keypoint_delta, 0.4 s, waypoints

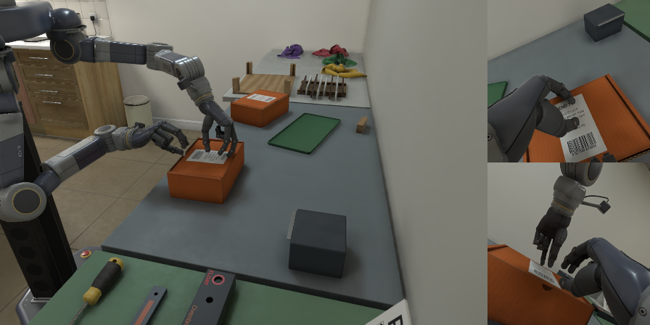R -185 428 873, 83 50 -24, 48 -87 -15, 14, tips 15 32 125, 24 61 125, 6 61 125, -10 41 66, -22 39 59. L -88 432 868, -18 94 -28, -96 -11 24, 35, tips 15 -28 125, 24 -66 125, 7 -89 130, -10 -40 66, -21 -39 59. Base. Camera 539, 0 48 88, 100 1 0

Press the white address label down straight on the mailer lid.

R478481433499501500499501500t500500500i500500500m500500500r500500500l500500500 L455490483548519549530507553t500500500i500500500m500521495r500500500l500500500 B500500500
